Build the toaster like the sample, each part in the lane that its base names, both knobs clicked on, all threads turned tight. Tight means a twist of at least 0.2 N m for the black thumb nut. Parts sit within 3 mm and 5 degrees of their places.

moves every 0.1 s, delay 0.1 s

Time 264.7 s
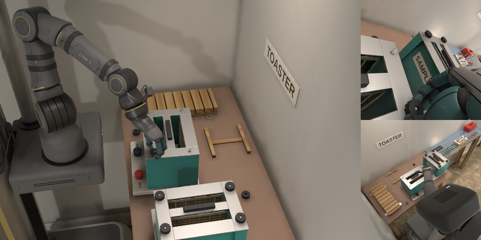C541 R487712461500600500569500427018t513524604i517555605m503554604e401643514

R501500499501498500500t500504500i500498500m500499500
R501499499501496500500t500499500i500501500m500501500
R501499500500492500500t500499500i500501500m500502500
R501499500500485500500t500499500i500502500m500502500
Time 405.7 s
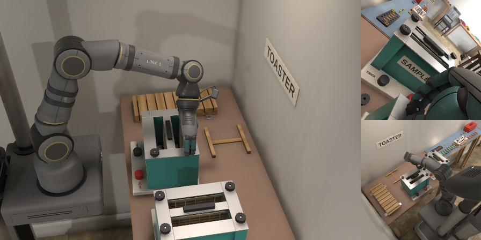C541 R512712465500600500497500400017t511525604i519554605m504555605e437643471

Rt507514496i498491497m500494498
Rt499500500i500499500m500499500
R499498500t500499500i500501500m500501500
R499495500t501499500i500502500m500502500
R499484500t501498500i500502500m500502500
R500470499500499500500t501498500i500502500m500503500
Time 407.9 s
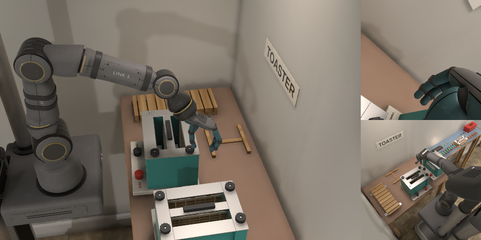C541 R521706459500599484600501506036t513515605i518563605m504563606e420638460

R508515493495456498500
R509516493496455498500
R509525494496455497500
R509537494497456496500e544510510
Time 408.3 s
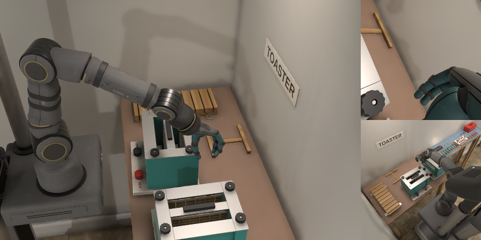C541 R524711457510598481584502554036t513515605i518563605m504563606e427639461

R508553496498465496500
R506562497499477497500
R503558498499488498500
R501547499
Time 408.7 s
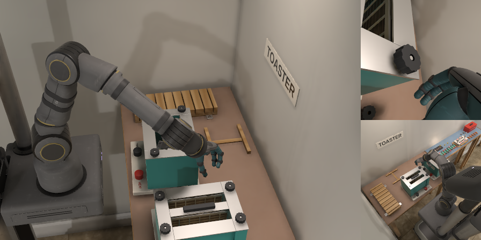C541 R527728456520597485558501581036t513515605i518563605m504563606e443644464

R500528500
R500513500
hold
hold
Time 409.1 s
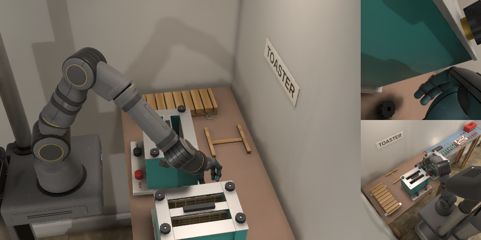C541 R527738456521597485556501583036t513515605i518563605m504563606e447646464

R500500500
hold
R499506501
R496517502501500500500
R495528503
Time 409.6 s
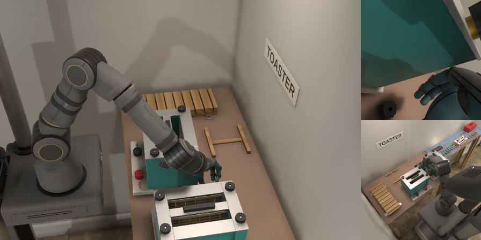C541 R526740456521597485556500583036t513515605i518563605m504563606e447647464

R496532503
R498526501
R499516501
hold
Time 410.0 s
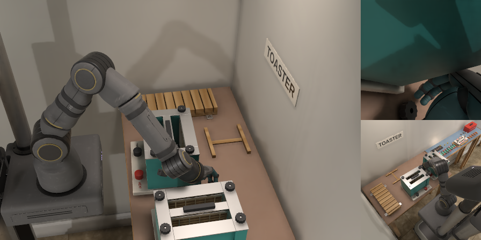C541 R525749457521597486556500583036t513515605i518563605m504563606e452649464

hold
hold
R500500500t500503500i500497500m500497500
R500501500t500509500i500492500m500492500
Rt500507500i500493500m500494500
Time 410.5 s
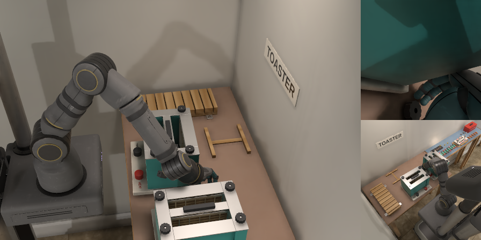C541 R525750457521597486556500583030t513517605i518560605m504560606e452649464

Rt500506499i499496499m500498499
Rt500501500i500498500m500497500
Rm500499500
Rt500505499i500495499m500497499
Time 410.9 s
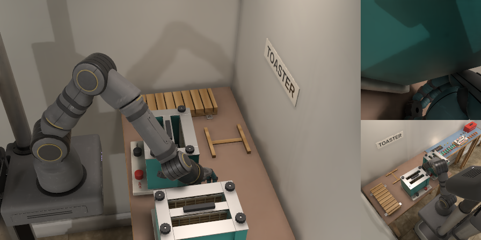C541 R525750457521597486556500583023t513521605i518556605m504556606e452650464

Rt501507498
hold
Rt501508498i500495499m500497500
R500498499t501509498i499494498m500496499
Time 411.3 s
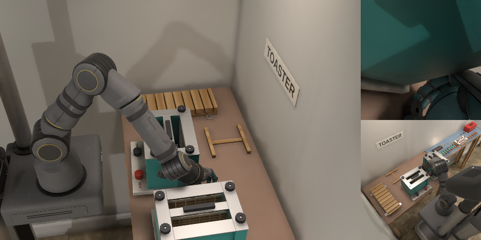C541 R525750457521597486556500583020t513523604i518555605m504556605e452650464

R500495499t501511498i499492498
R500483499
R501468500t501511497
R501448500t501512497
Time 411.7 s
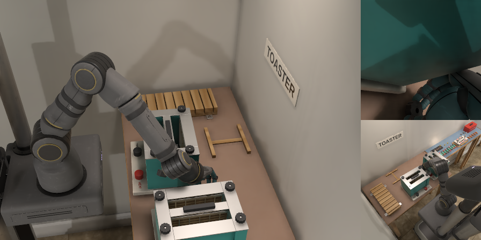C541 R525745457521597486556500583019t513523604i517554605m503555605e449648464

R500433500
R499423501500499500500i500492498m500496499
R496421503500495500500t501513496i500491497
R488426512500486500500t501514495i500490497m500495498
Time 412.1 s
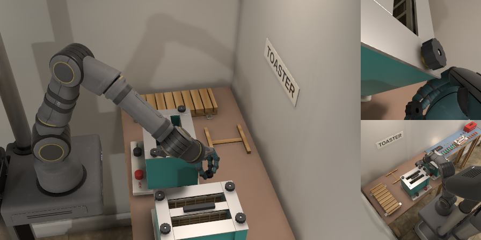C541 R525722457522597486554500584019t513523604i518554605m503555605e436642463

R479436522500475500500t501515495
R470455532500464500500
R466472538500457500500
R464486541500453500500
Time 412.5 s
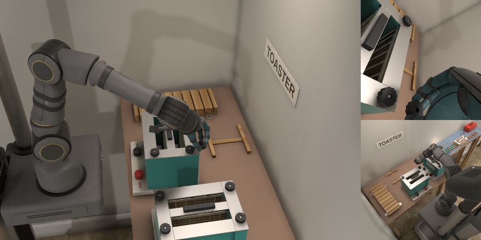C541 R516704466526596494523500597018t512524604i518554605m503555605e427639461

R463491543500452500500
R463493543501452501500
R463493544501452501500
R463493544501452501500
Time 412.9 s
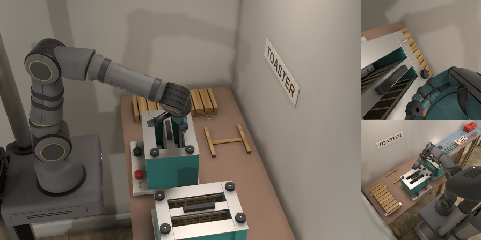C541 R503701480525597508468500595018t512524604i518554605m503555605e426639461

R464493544501452500500
R464493544501452500500
R464494543500453500500
R465498542500454501500
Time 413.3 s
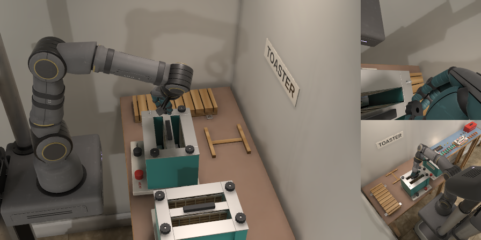C541 R489698495517596520423500564018t512524604i518554605m503555605e427639464

R467505539500458501500
R477516528501469501500
R487523516501482501500
R495520506
